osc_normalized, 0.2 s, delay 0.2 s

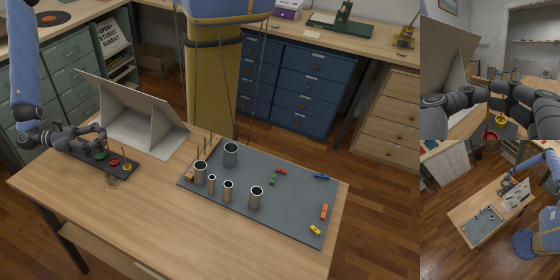R 510 -599 136, 25 97 0, 97 -25 1, 0, tips 0 -11 159, 15 9 160, -15 8 160. Base. Camera 1317 -474 853, -68 22 -70, 28 96 3

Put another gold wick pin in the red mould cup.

[0.041, 0.025, -0.029, 0.026, -0.009, -0.007, 1.00, 0.000, 0.007, -0.005, 0.000, 0.006, 0.006, 0.000, 0.000, 0.000, 0.000, 0.000, 0.000]
